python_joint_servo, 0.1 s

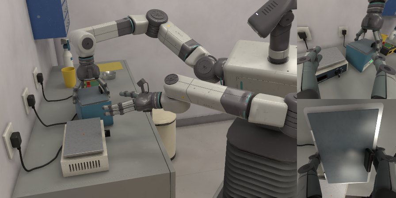R joints 53 123 -40 89 -62 86 13, 437 -658 108, 0 0 -100, -83 55 1, 121, tips 0 -70 146, 12 68 148, -12 68 148. L joints 119 -17 -88 76 -148 21 -24, 496 -473 155, 27 -95 -14, -96 -27 0, 125, tips 0 72 146, 12 -70 147, -12 -70 147. Torso joints 74. Camera 1208 161 609, -75 -51 -43, -55 83 -4
right.servo_j([0.932, 2.142, -0.700, 1.560, -1.087, 1.503, 0.220])
right.gripper.move(0.121)
right.move_thumb(0.000, -0.070, 0.146)
right.move_index(0.012, 0.068, 0.148)
right.move_middle(-0.012, 0.068, 0.148)
left.servo_j([2.083, -0.302, -1.544, 1.329, -2.586, 0.374, -0.425])
left.gripper.move(0.125)
left.move_thumb(0.000, 0.072, 0.146)
left.move_index(0.012, -0.070, 0.147)
left.move_middle(-0.012, -0.070, 0.147)
torso.move(0.074)

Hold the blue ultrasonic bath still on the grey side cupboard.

right.servo_j([0.955, 2.161, -0.718, 1.600, -1.083, 1.485, 0.254])
right.gripper.move(0.105)
right.move_thumb(0.000, -0.053, 0.150)
right.move_index(0.012, 0.057, 0.151)
right.move_middle(-0.012, 0.056, 0.151)
left.servo_j([2.083, -0.301, -1.543, 1.331, -2.586, 0.375, -0.425])
left.move_index(0.012, -0.071, 0.147)
left.move_middle(-0.012, -0.071, 0.147)
